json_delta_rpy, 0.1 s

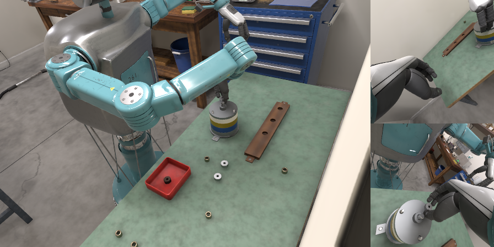R 502 -44 107, 0 1 -100, -59 81 1, 22, tips 15 29 124, 24 66 126, 7 65 125. L 471 231 169, 0 0 -100, -97 25 0, 30, tips 15 -24 125, 23 -70 126, 6 -69 125. Base. Camera 722 -700 606, -38 66 -65, 91 39 -14

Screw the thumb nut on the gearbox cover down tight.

{"right": {"position": {"x": -0.3, "y": 0.9, "z": -1.0}, "grip": 0.14, "thumb": {"thumb_x": 0.1, "thumb_y": 1.4, "thumb_z": 0.0}, "index": {"index_x": 0.3, "index_y": -3.1, "index_z": -0.1}, "middle": {"middle_x": 0.0, "middle_y": -2.6, "middle_z": 0.1}}, "left": {"grip": 0.32}}
